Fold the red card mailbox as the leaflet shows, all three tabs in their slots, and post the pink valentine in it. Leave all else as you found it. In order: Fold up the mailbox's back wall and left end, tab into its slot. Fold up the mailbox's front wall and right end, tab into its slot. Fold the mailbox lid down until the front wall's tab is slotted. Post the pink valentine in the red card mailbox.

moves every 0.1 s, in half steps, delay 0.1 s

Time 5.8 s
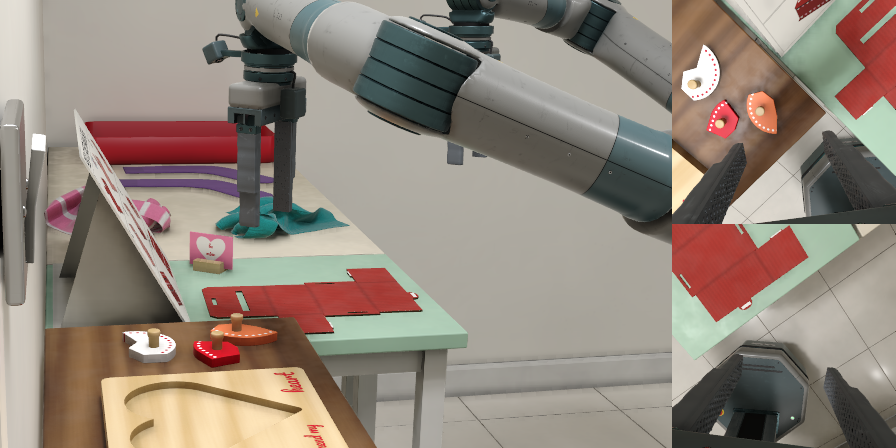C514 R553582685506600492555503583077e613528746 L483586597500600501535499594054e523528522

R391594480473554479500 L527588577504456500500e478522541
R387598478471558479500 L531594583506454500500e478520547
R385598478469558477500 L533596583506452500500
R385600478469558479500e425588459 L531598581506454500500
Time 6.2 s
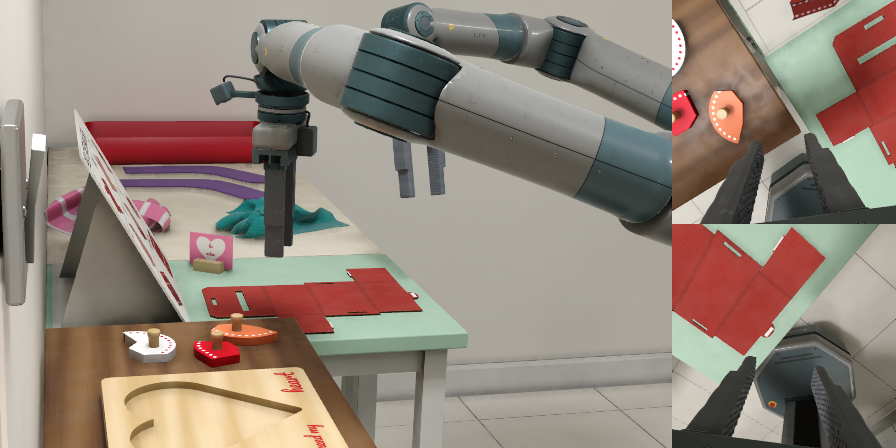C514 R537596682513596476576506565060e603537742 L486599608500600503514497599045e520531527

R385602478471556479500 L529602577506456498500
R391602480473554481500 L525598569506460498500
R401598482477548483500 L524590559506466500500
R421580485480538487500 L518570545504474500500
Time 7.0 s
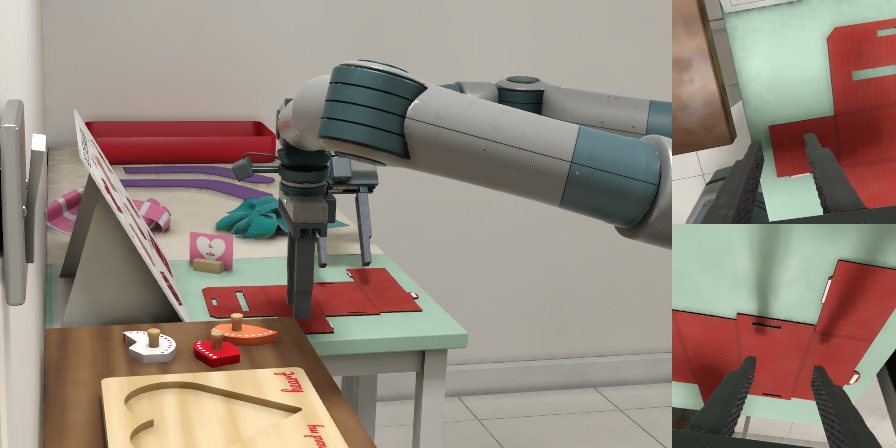C514 R509622677512584447598500522060e585562729 L492624626499600506479494598045e514540540

hold
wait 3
R504496500 L504496498
R506496500
hold
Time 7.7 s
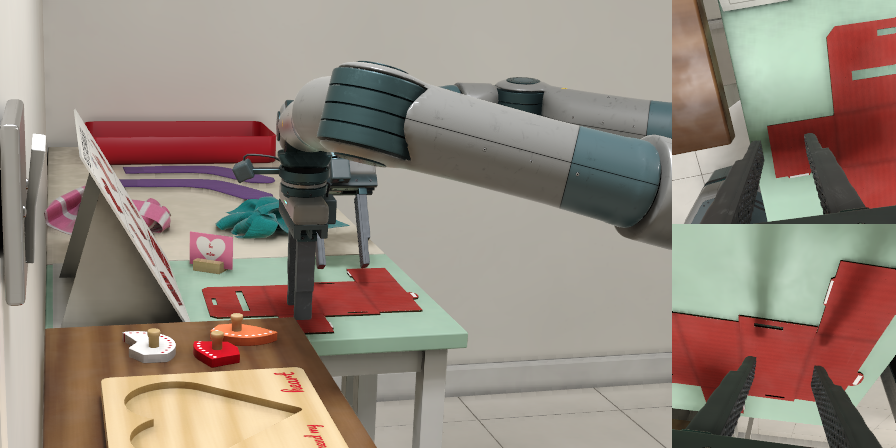C514 R508622677512584447598500521060e585563729 L493625626499600506479494597045e514540541

L502496500
hold
R502498500
hold
R502510500 L502508502
R500532498 L502526504502500502500e496512508
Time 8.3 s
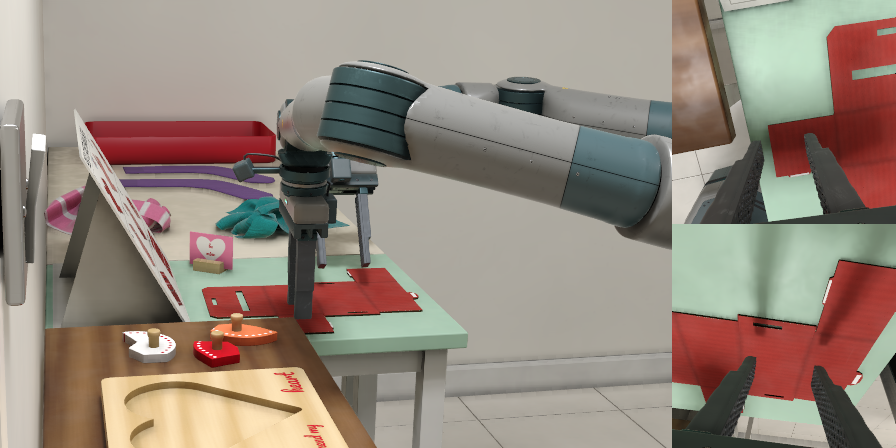C514 R509622677512584447598500521060e585563729 L493624626499600506479494597045e514540540

R500544498 L502536504e494520510
R500540498 L502534504e496514508
R500528500 L502526502
R502520500 L502518502
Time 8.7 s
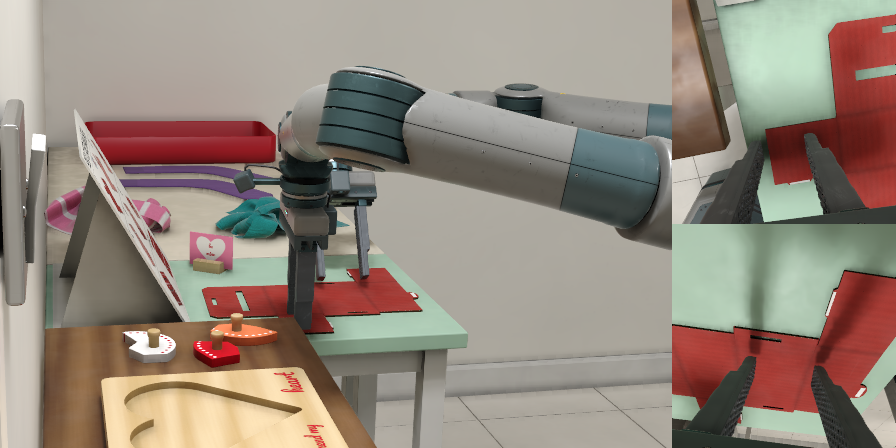C514 R508629677512584447598500521060e584567729 L492630626498600507479493597045e513542541

R504516500 L502512500
hold
R504510500500498500500
hold
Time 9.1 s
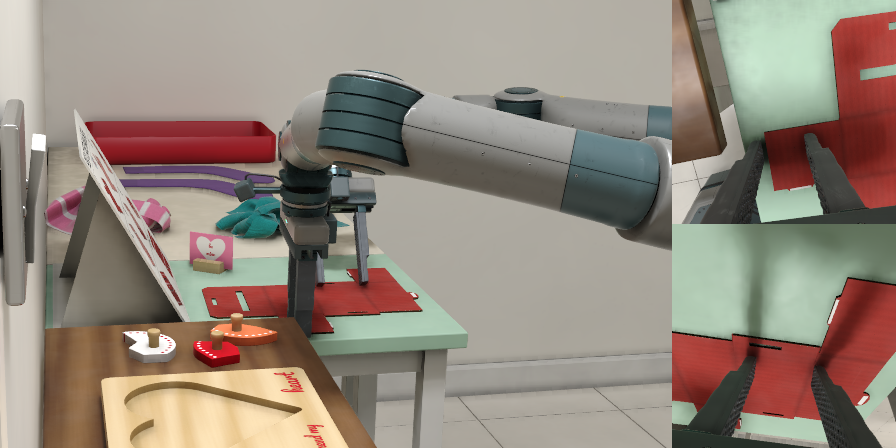C514 R508630677511584447598500521060e584567728 L493632626498600507479493597045e513543542

hold
hold
L500502508
L497502516
L497502518
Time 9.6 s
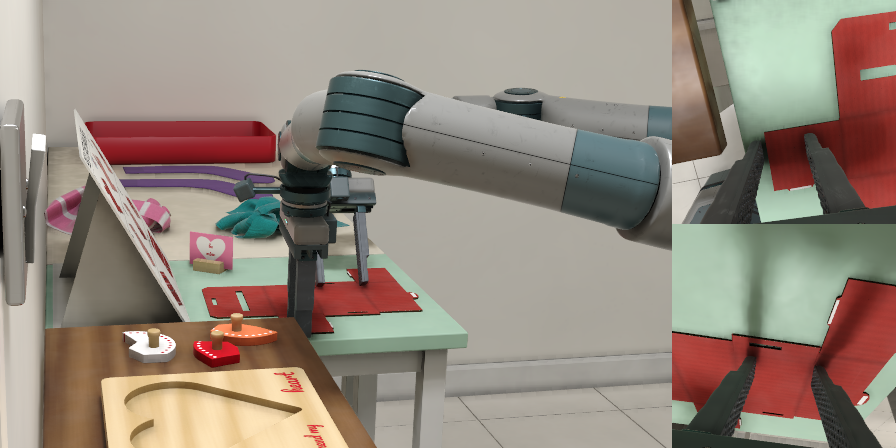C514 R508630677512584446598500522060e584568728 L493632627498600507479493597045e513543542

L497500516
R504510500500500500500 L498494510
L500486508
L500474508
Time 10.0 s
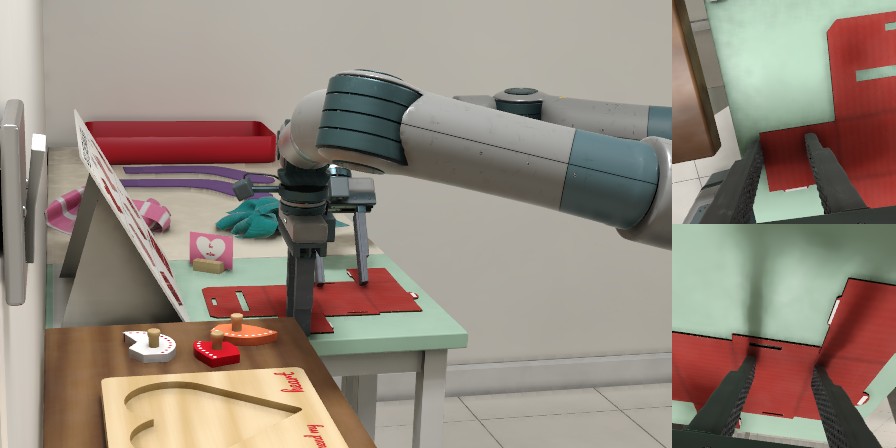C514 R508630677512584446598500521060e584568728 L492632628498600506479494598046e513543544

R504510498 L502462510
L501456514
L499454520
L499458520
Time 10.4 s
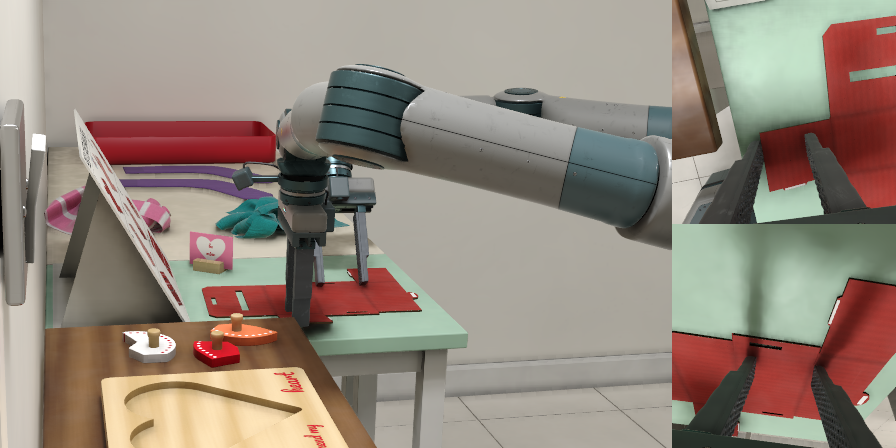C514 R508630677511584446598500521060e584568728 L492626629498600506479494598046e514540544

L501466518504500500500
L504484502508500500500
L509504482514500503500
L509526472522500505500e505524426
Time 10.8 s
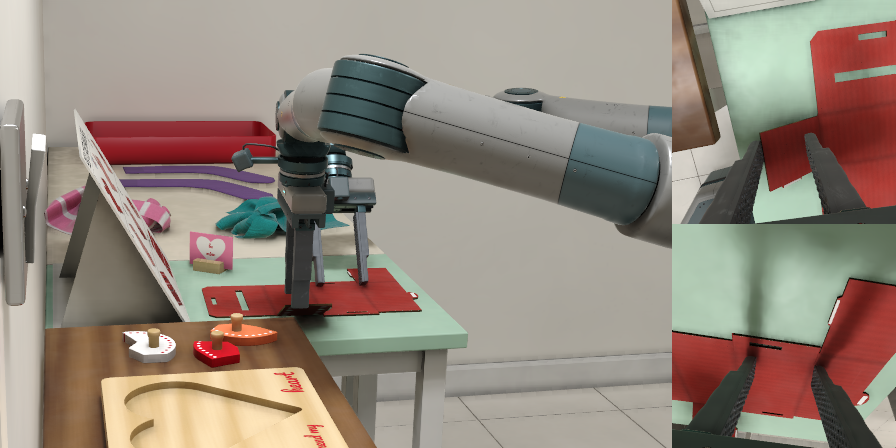C514 R508630677511584446598500521060e584568728 L491622630498600507479493597045e514539545

L507538470526500505500e507532416
L505540484528500505500
L502532498526500505500
L500518510522500501500
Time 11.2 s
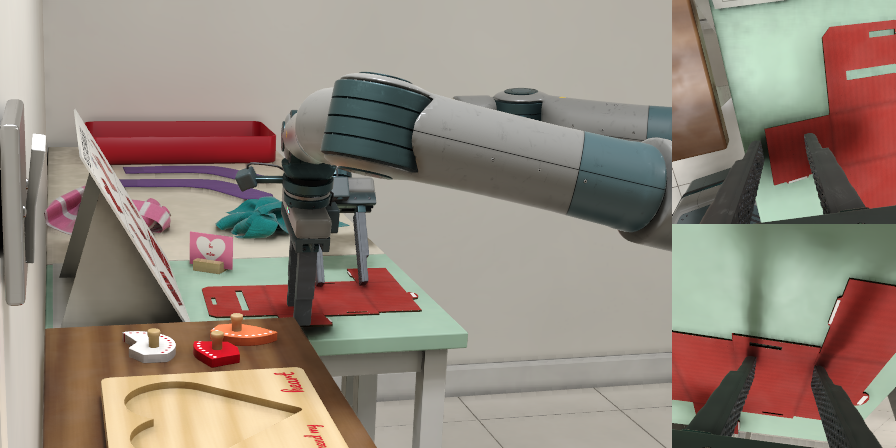C514 R508630677511584446598500521060e584568728 L492628626495597522479478595045e515545530

L497502518518502495500
L497488518519506487500
L497476514521508479500
L495466514523512471500
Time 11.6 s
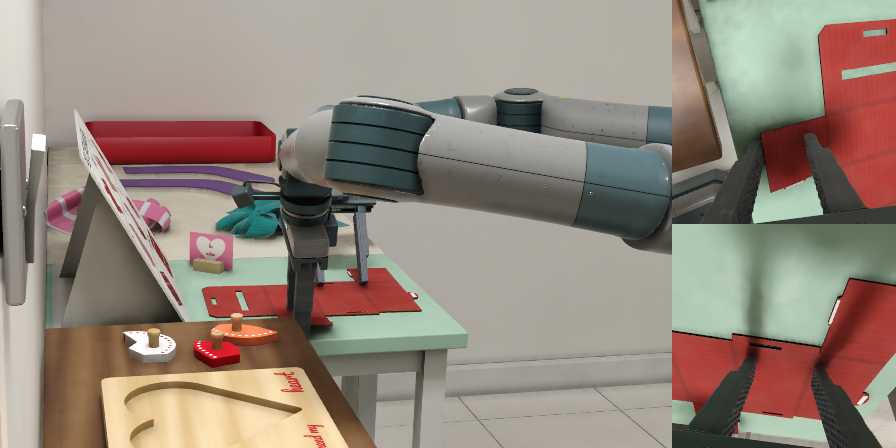C514 R508630677511584446598500521060e584568728 L492629628497595531480469593045e515548527

L493460518523514467500
L491460526517514465500
L489468534513516462500
L482490545510516460500
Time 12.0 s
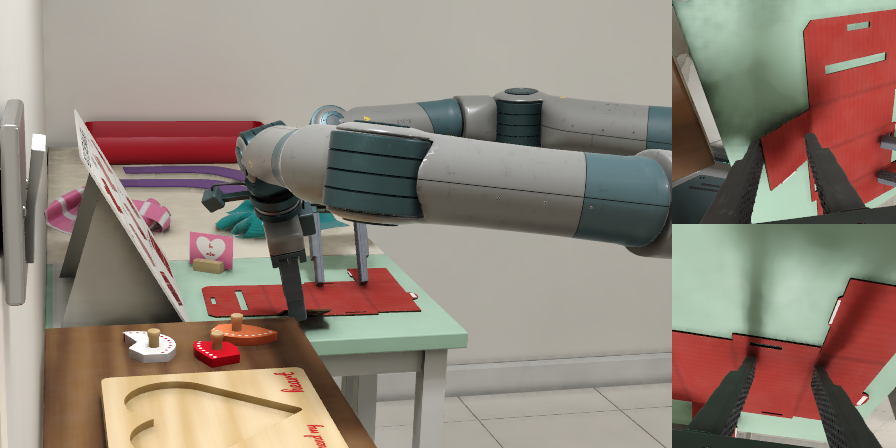C514 R508630677511584446598500521060e584568728 L490623631519589542480461590045e514555528

L480510549508518460500
L484518539505512470500
hold
hold
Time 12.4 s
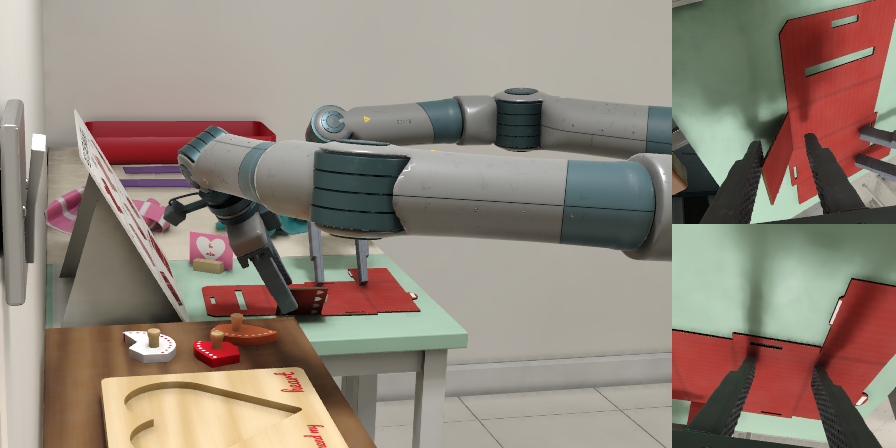C514 R508630677511584446598500521060e584568728 L487624638541581543480462590045e511562541

L502500502
L502500502500500500500
hold
hold
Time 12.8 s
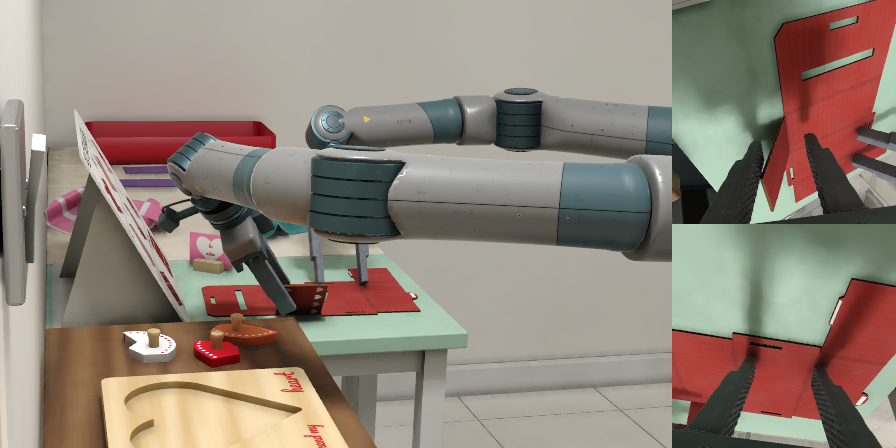C514 R508630677511584446598500521060e584568728 L487624638542580543480462590045e511562542

hold
L502498500
hold
L498498504500502500500
L494498506500506500500
L494498508
hold
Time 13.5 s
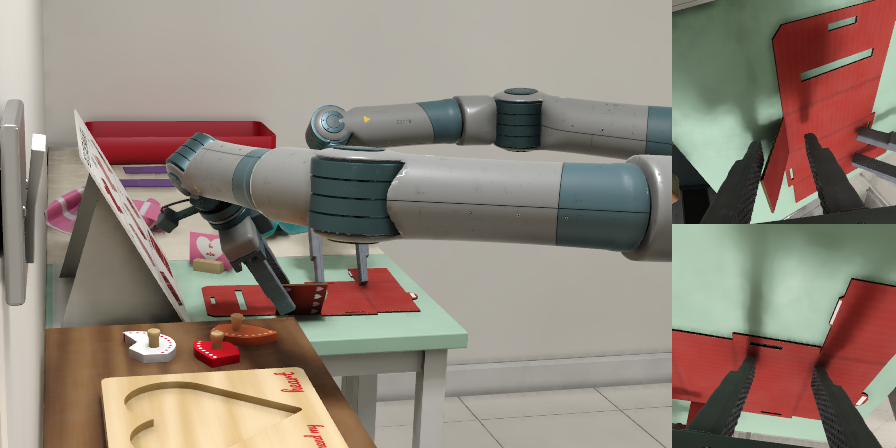C514 R508630677511584446598500521060e584568728 L487624639542580542481462591045e510562543

hold
hold
L502498500500500500460
L502498500500500500460
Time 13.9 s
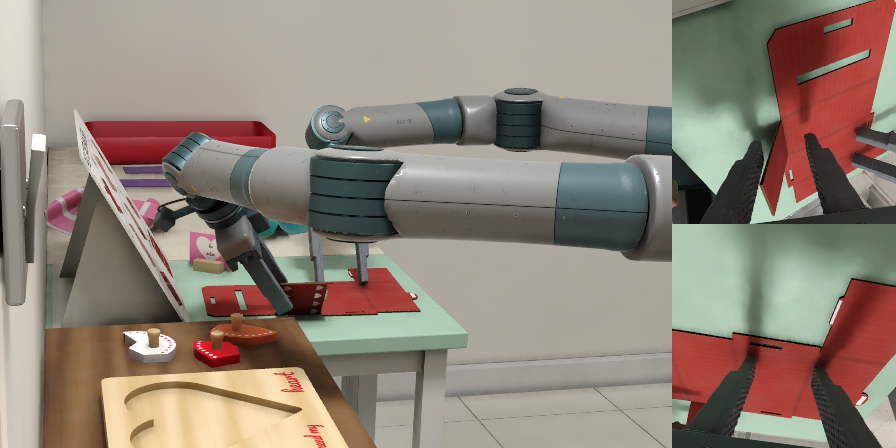C514 R508630677511584446598500521060e584568728 L486624639543580542482462591045e510563544

L502498500500500500466
hold
L502498502498500500500
L502498506486500497500
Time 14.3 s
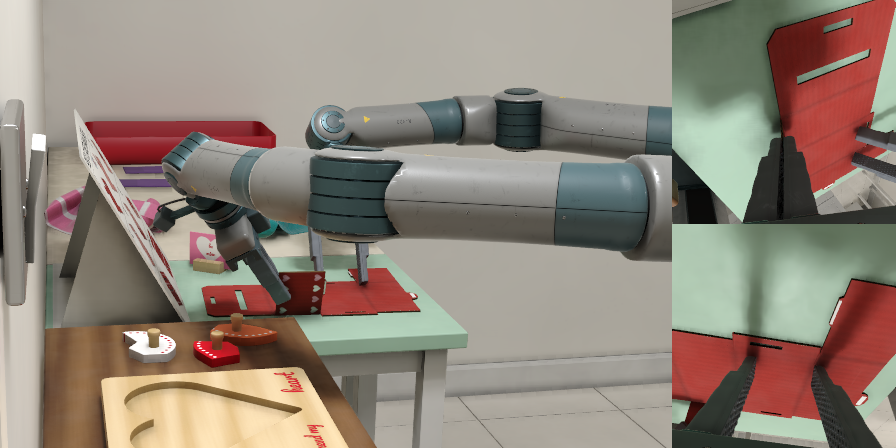C514 R508630677511584446598500521060e584568728 L486624639543580542482462591002e510563545

L502496510472500495500e497474578
L501494514460500494500
L501492514456498498500
L505488514456498508500
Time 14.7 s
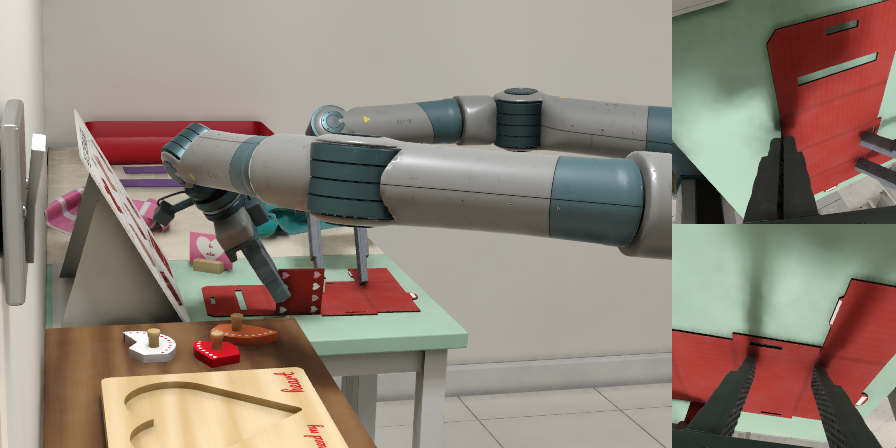C514 R508630677511584446598500521060e584568728 L486624640545584531482474595002e510559553

L507484514459496518500
L514482513469496529500
L516480509477498537500
L520480507484498541500
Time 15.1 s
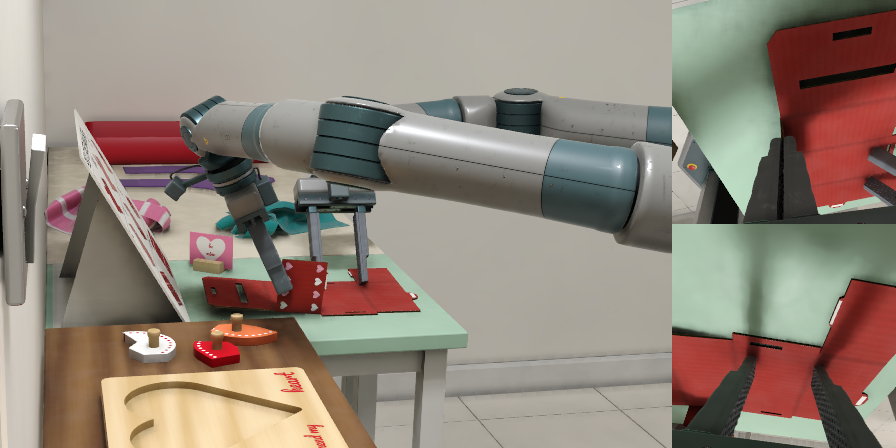C514 R508630677511584446598500521060e584568728 L487621642538592511481496598002e511551566

L522480505488498544500e512430490
L524482505490500546500
L524482505490500546500
L526484507492500546500
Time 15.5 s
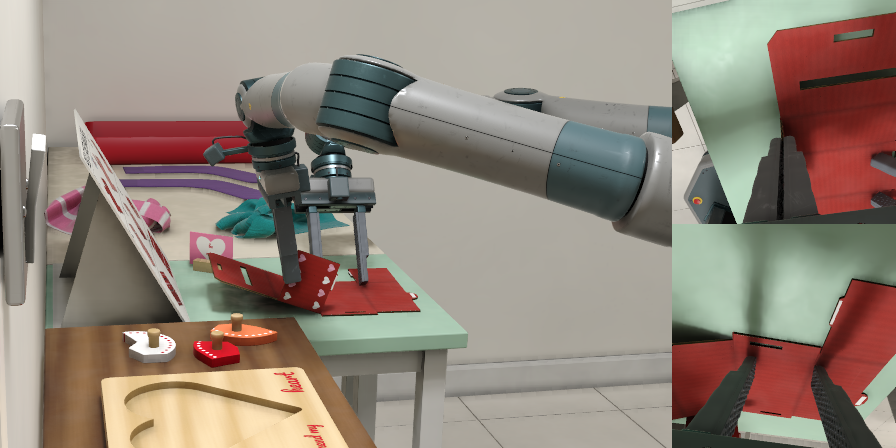C514 R508630677512584446598500522060e584568728 L490618643513599503481500598002e514539563

L528486507492500546500
L528488507492502546500
L528490507492502546500
L530492507492500544500e528446545
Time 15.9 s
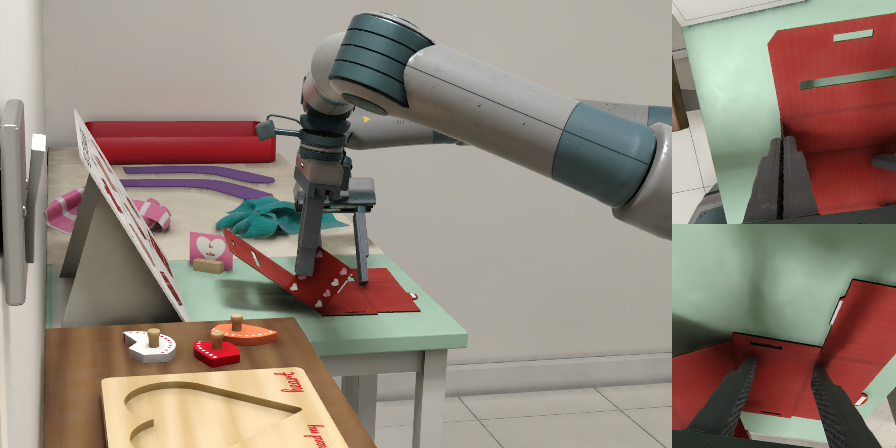C514 R508630677512584446598500522060e584568728 L494616644486599498481500598002e517528564

L530496507490500544500
L530498507490500544500
L530500507490500546500
L530502507492502546500
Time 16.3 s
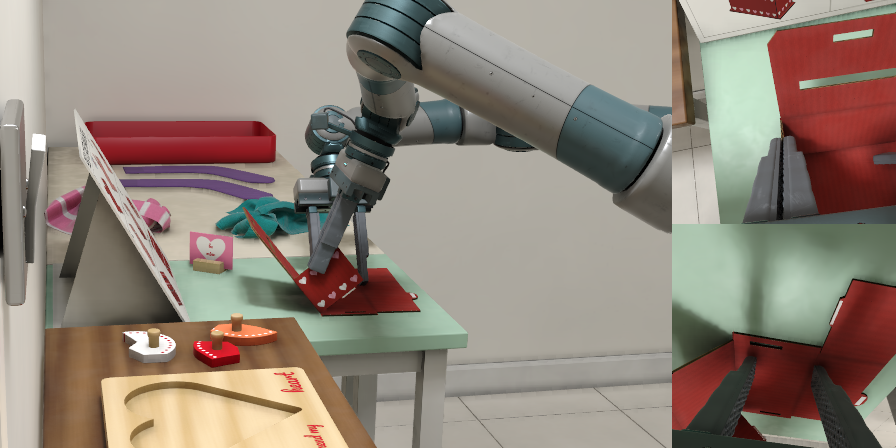C514 R508630677512584446598500522060e584568728 L498615645460591492481500598002e523518572

L530504505492502544500
L530506505492500544500e527504587
L528508505492500542500e517524585
L520506505495500528500e508530560
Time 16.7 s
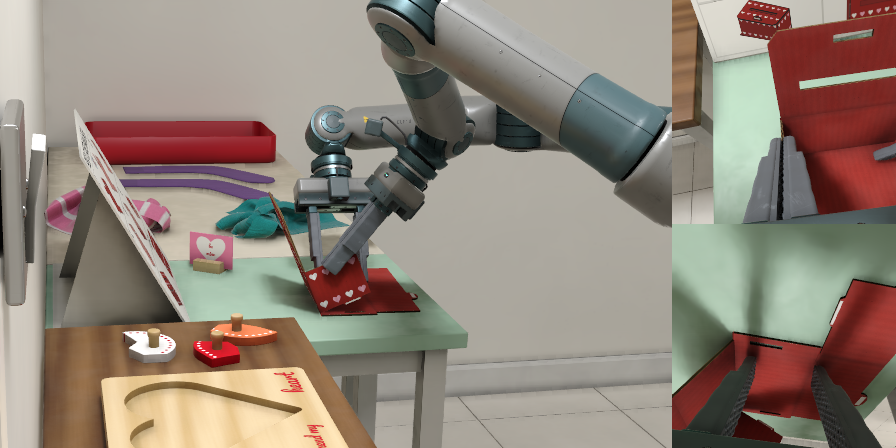C514 R508630677512584446598500522060e584568728 L503615646436576488482499598002e528514586

L512504502497500514500e499524530
hold
hold
hold
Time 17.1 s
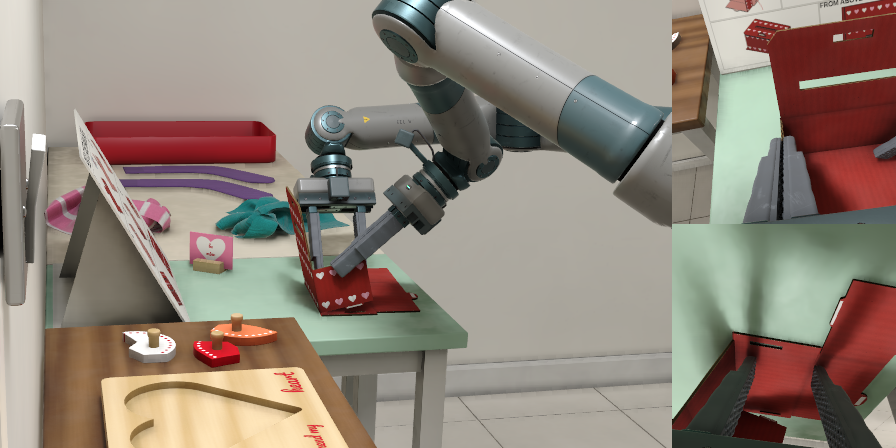C514 R508630677512583446598500522060e584568728 L505615646427567486481500598002e530517594

hold
L508506502498500510500e495526520
L514508505495500520500e494544540
L518512505495500526500e502548554
L516512505495500524500e508540554
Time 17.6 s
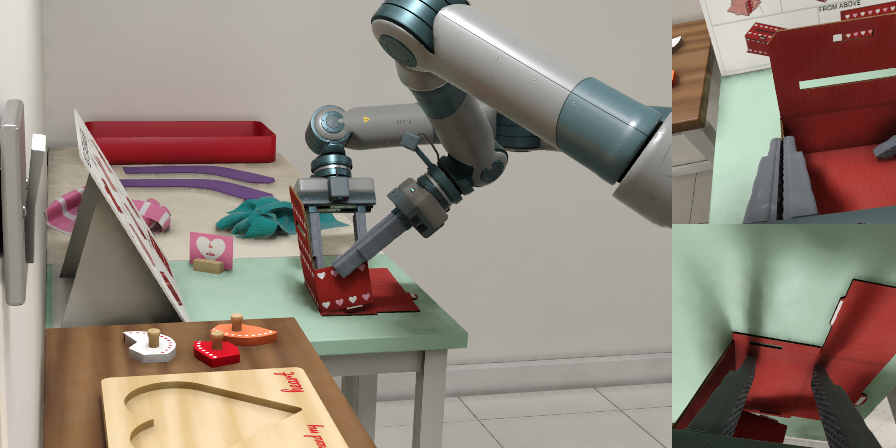C514 R508630677512584446598500522060e584568728 L506615646423562486481500598002e530520597

L514514503497500520500
L512514502497500516500
L508514502498500512500
L506514502498500508500
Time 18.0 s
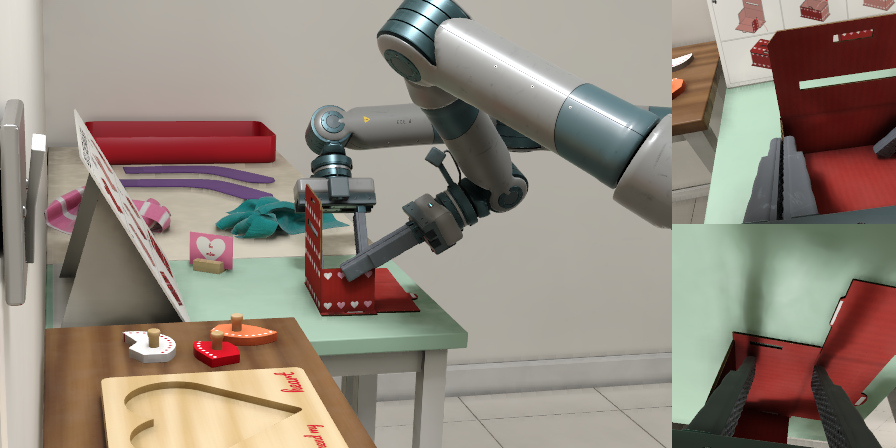C514 R508630677512584446598500522060e584568728 L508616647415550484481499598002e532525606

hold
hold
hold
R504498500500500498478 L502508500500500500500
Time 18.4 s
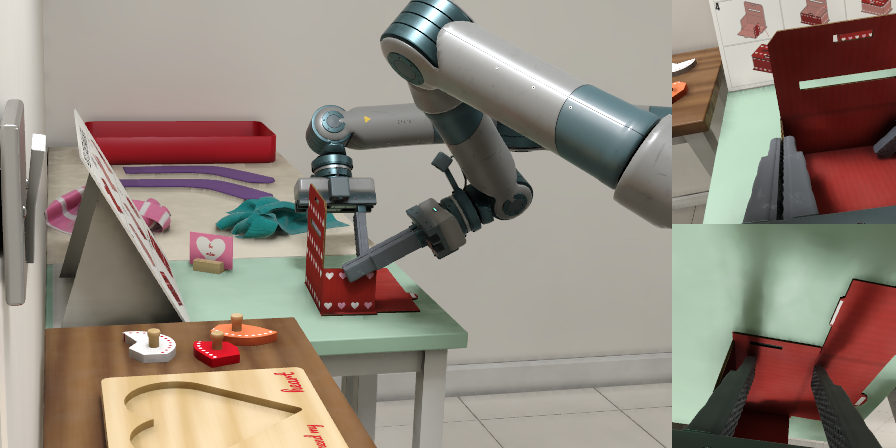C514 R508630677511584446598501522060e584568728 L509617647413547484481499598002e533526608

R504484504502500500500 L502504500500500498500
R514472511506502508500 L504502500
R525460519509502518500e548458556 L508498500500500498500
R545464526513504531500 L516498503
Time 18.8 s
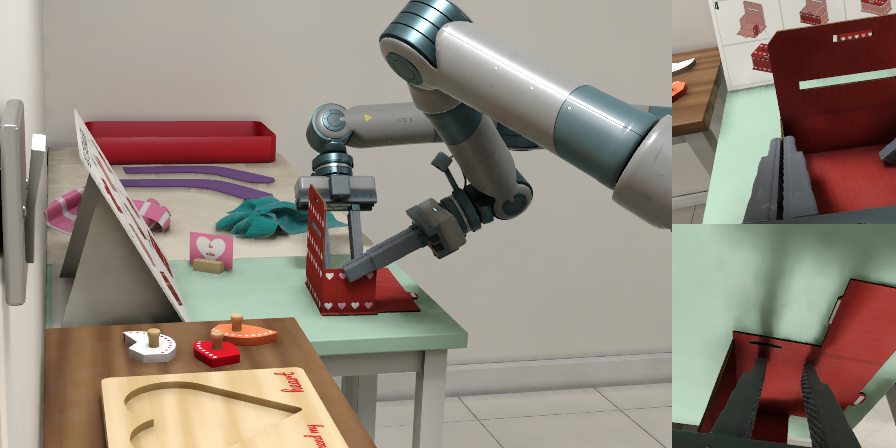C514 R508629678511584447598501521038e585566729 L509617647413547484481500598002e533526608

R561472532515504539500 L524498503
R573480533516504543500 L528498503
R579482535518504545500 L532498503
R581482533518504545500 L534500505
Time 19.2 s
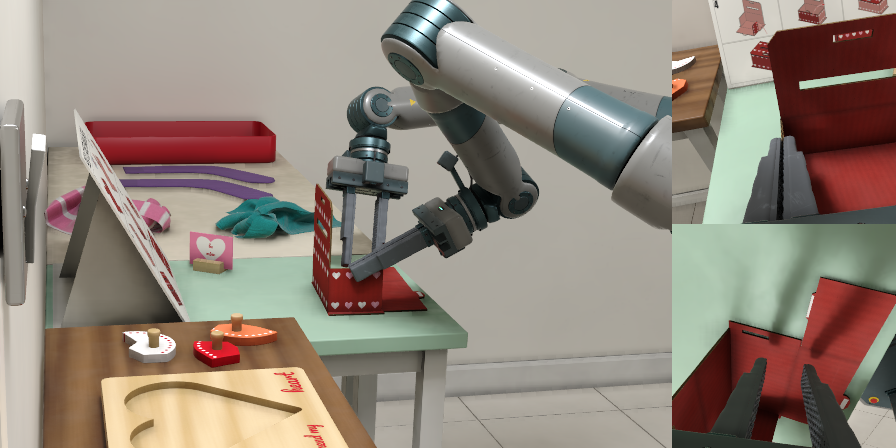C514 R517624683492589455596518520038e601559745 L512617648414548484482500598002e534526609

R581482533518504545500 L536500505
R581484531518504545500 L536498505
R579488531518504545500 L534498503
R573500531518504545500 L532498503e513500521
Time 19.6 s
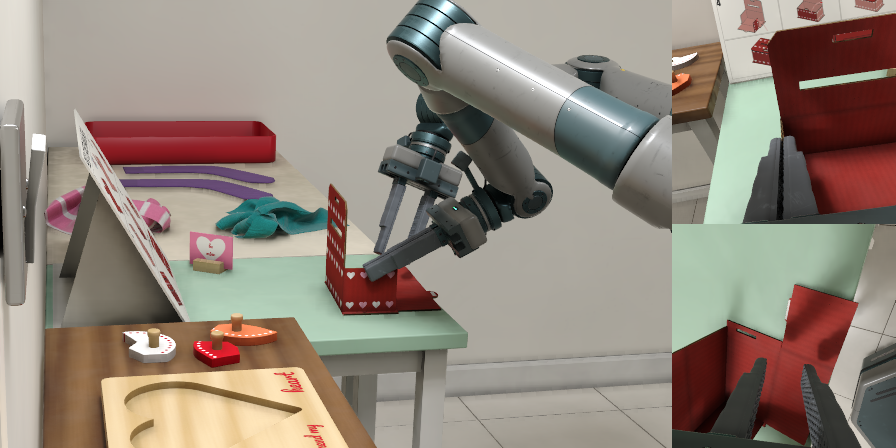C514 R529621690468588465589541520038e623555759 L517617649414548484481500598002e536527612

R563510528518504545500 L530500503
R553520526518504545500 L522500503
R543526526518506545500 L516500501
R531528521518506543500
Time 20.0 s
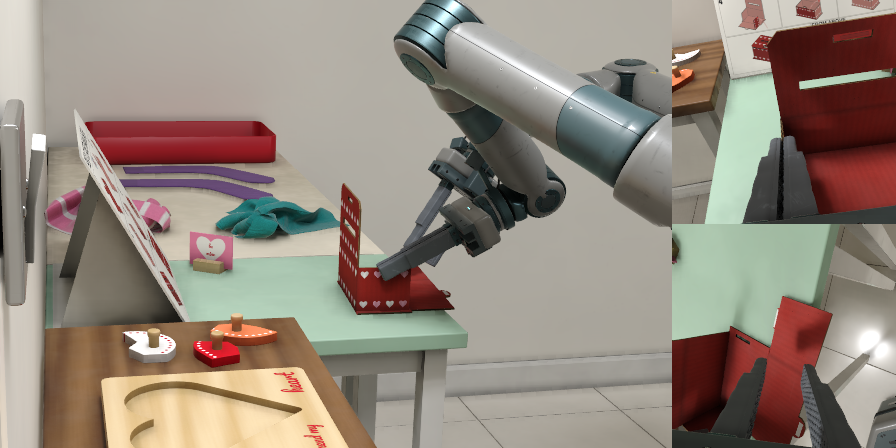C514 R541623695445580476576560524038e641558766 L522617650414548484481500598002e538526616

R519528519516504541500
R496532508513502531500 L502502498
R474536499507502520500e488548496
R462536493e468534493 L500504498
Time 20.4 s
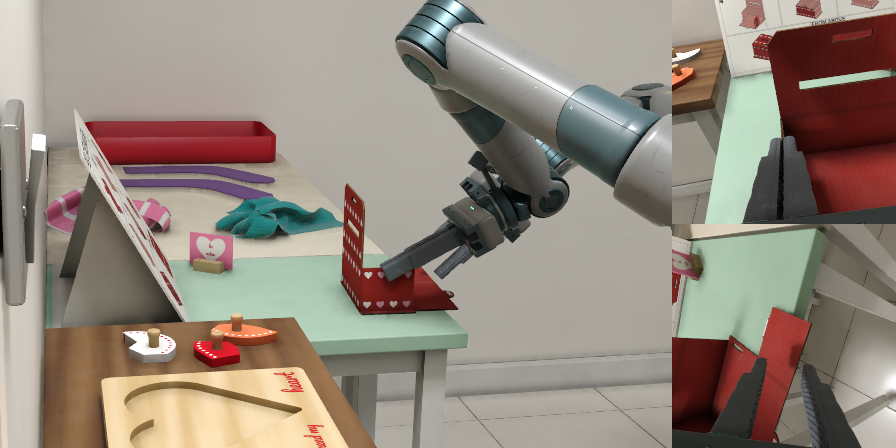C514 R544628699428567484562573528038e652569769 L523617650414548484481500598002e538527616

R462526493 L500504496502500498500
R470500493
R478470493
R482448495
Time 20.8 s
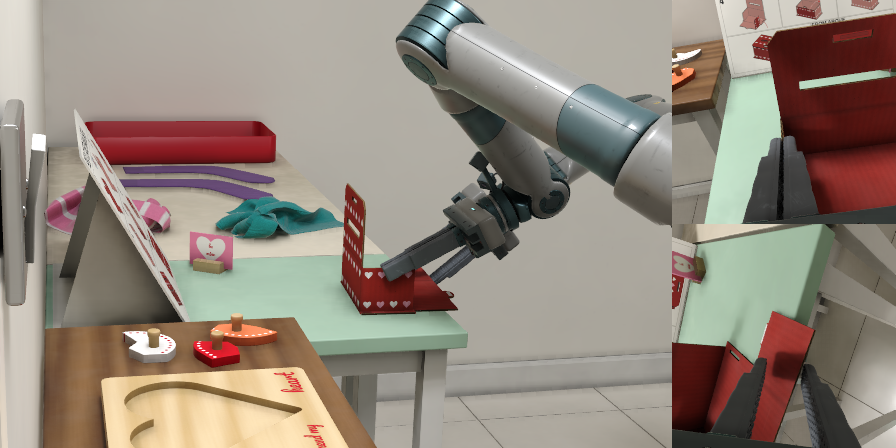C514 R538632698425564486559576529038e647573768 L523617650413547484481499598002e538527617

R482442497 L500504498
R486456499
hold
hold
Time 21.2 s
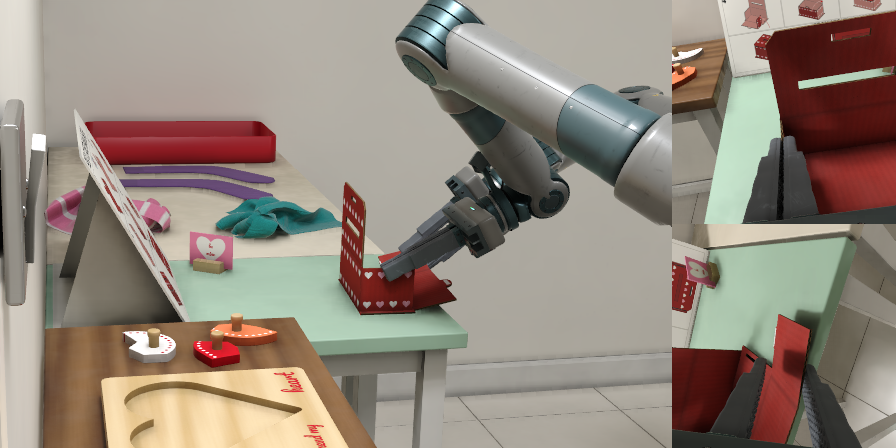C514 R536625698425565486559575529038e645569767 L523617650414547483480499598002e538527617

hold
hold
R500496498500500500462
hold
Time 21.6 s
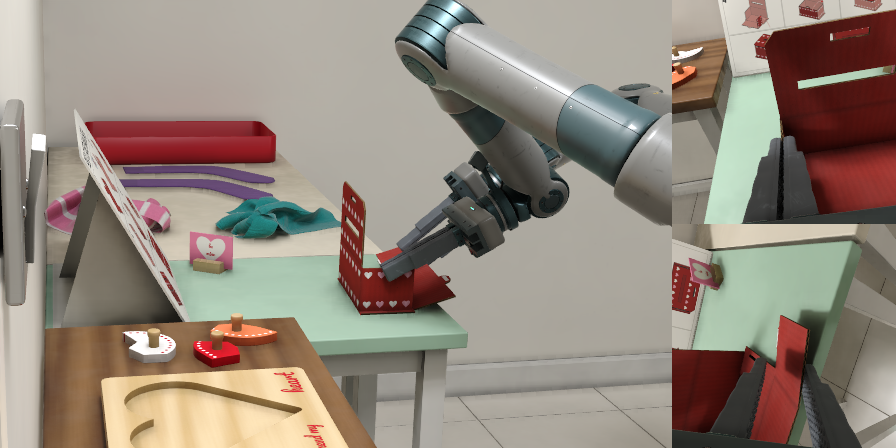C514 R535624698425564486559575529038e644568767 L523617650414548483480498598002e538527616

hold
hold
hold
hold
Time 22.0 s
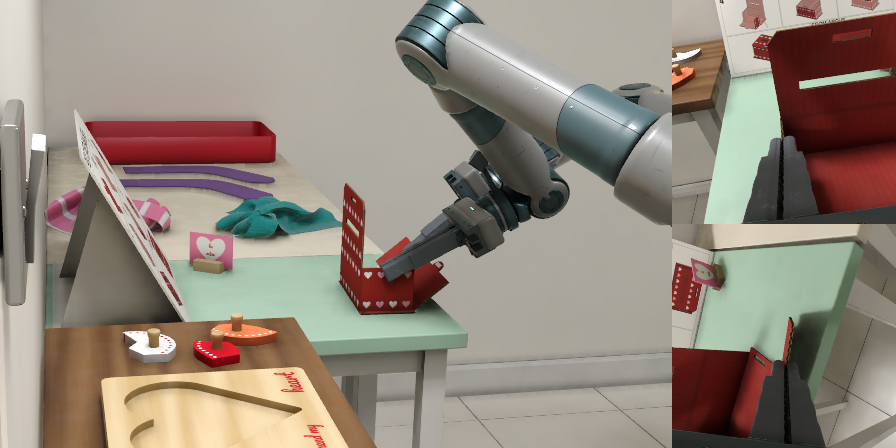C514 R535623698425564485559576528002e645568767 L523617650413547484481499598002e538527617

hold
R502498496510492500500
R502494492520484503500
R500492492528478503500e486472495
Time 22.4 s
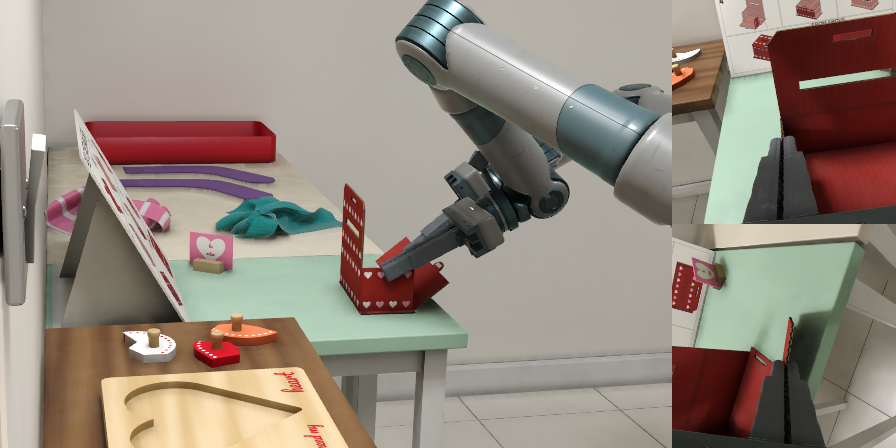C514 R535623698424564485557575533002e645568767 L523617650413547484481499598002e538527617

R498492492532474503500
R496492490534472505500
R496492490536468505500
R496492490538468505500
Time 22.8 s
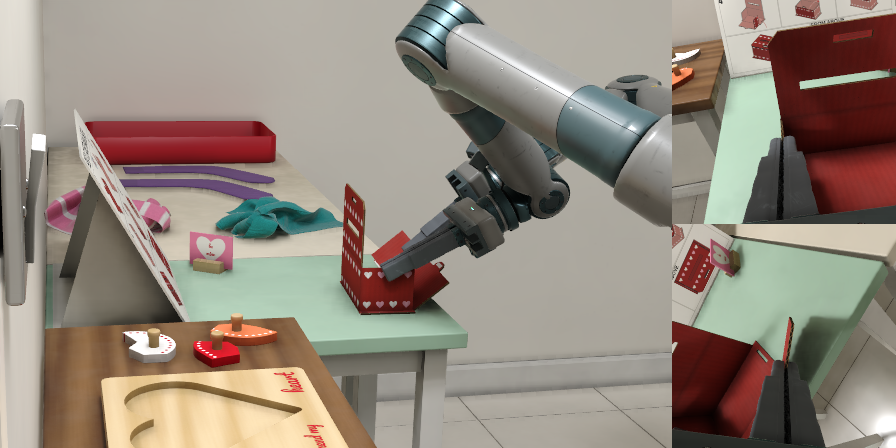C514 R535622697424564486548569555002e643563767 L523617650413547484482499598002e538527616

R496492488538466505500
R496492488538466505500
R498492488538466505500
R498494488538468505500
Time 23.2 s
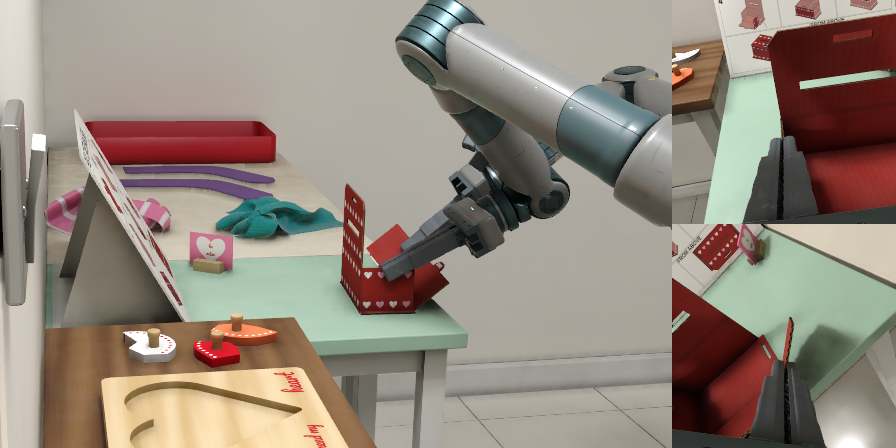C514 R534621695424564486533556576002e640559766 L523617650413547484482499598002e538527616

R498494488538468505500e482464491
R499494486538466505500
R499494486540466506500
R501496486540466506500
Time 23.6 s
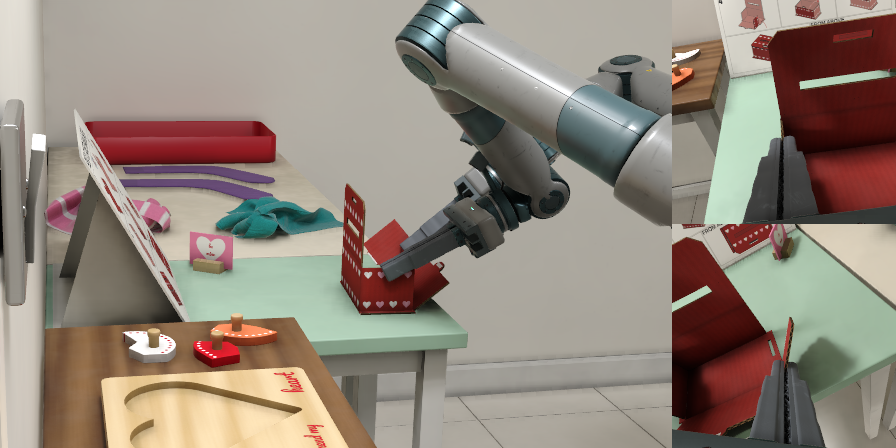C514 R533620694424564486515538591002e638554765 L523617650413547484482499598002e538527616

R501496486538468505500
R501496486538468505500
R501496486538468501500
R497496486538468493500e467430475
